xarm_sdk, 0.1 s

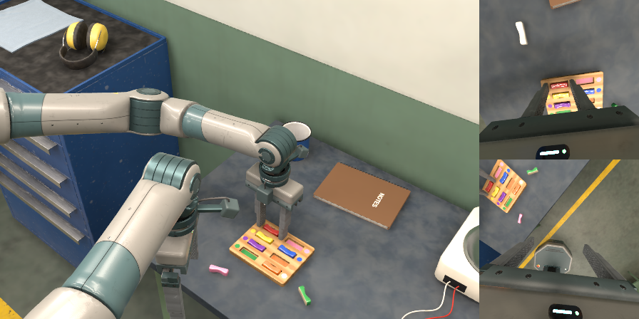R 603 -2 1071, 0 0 -100, 0 -100 0, 128. L 744 314 876, 0 0 -100, 83 -55 0, 55. Camera 768 -564 1889, -8 74 -67, 99 10 -1
right.set_servo_cartesian([602.7, -2.1, 1071.1, 179.9, 0.1, 0.0])
right.set_gripper_position(850)
left.set_servo_cartesian([743.8, 314.2, 876.4, -179.9, 0.1, 56.5])
left.set_gripper_position(365)

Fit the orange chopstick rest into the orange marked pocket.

right.set_servo_cartesian([602.6, -2.1, 1071.1, 179.9, 0.0, 0.0])
left.set_servo_cartesian([744.1, 313.3, 885.4, -179.9, 0.1, 56.5])
